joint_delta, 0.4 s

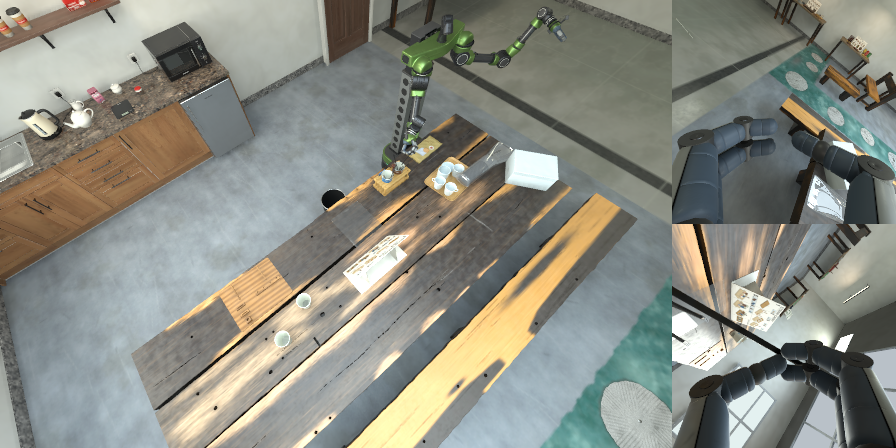R joints 47 28 126 -28 -101 -51, 463 -692 358, 70 -68 -20, 63 47 62, 0, tips 0 -6 129, 12 6 132, -12 3 129. L joints 58 72 87 78 -95 107, 582 654 600, 84 20 -51, 42 -83 37, 14, tips 0 16 129, 12 -15 131, -12 -15 131. Torso joints 505. Base. Camera 1203 -1812 1850, -39 25 -89, 63 77 -6

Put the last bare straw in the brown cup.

R510450528494528531500t500503499i500496498m500499500 L499500500499500500501t500501500i500500500m500500500 B500500500
